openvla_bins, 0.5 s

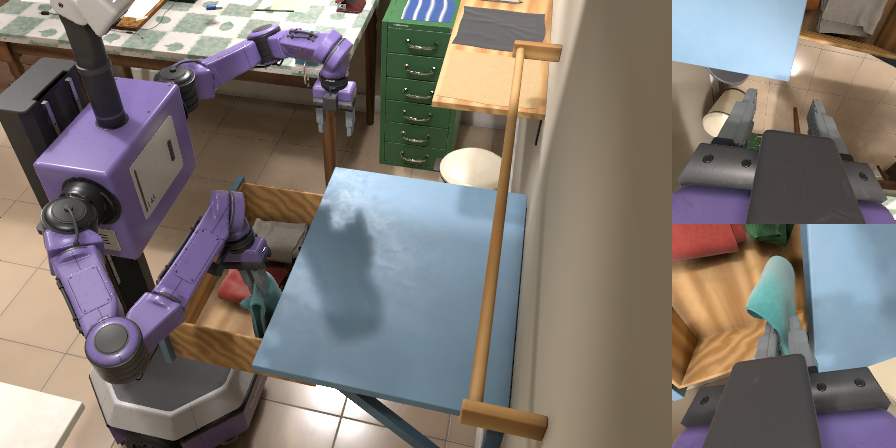R -166 135 1391, 24 77 59, 93 -2 -36, 15. L 0 -238 1588, 3 72 70, -96 -16 21, 61. Base. Camera 1865, -3 -72 -70

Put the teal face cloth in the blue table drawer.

131 140 139 126 128 129 26 128 128 128 128 128 128 165 128 128 128
